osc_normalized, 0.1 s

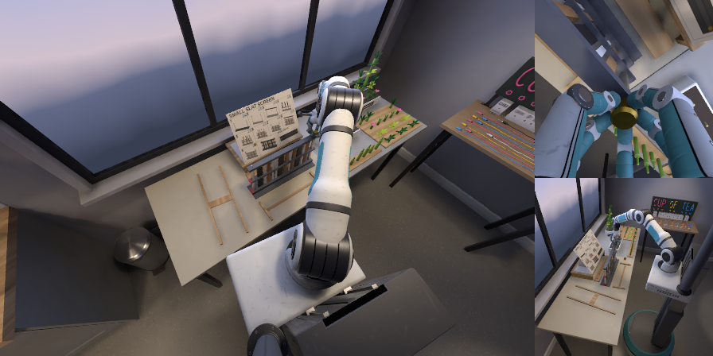R 630 -403 254, 0 0 -100, 13 -99 0, 24, tips 0 -20 146, 19 -6 146, 12 16 146, -11 17 145, -19 -6 146. Base. Camera 9 155 1015, 50 -22 -83, -41 -91 0

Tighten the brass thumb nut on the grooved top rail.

[0.000, 0.000, 0.000, 0.000, 0.000, -0.321, 0.88, 0.000, 0.000, 0.000, 0.000, 0.000, 0.000, 0.000, 0.000, 0.000, 0.000, 0.000, 0.000, 0.000, 0.000, 0.000, 0.000, 0.000, 0.000]
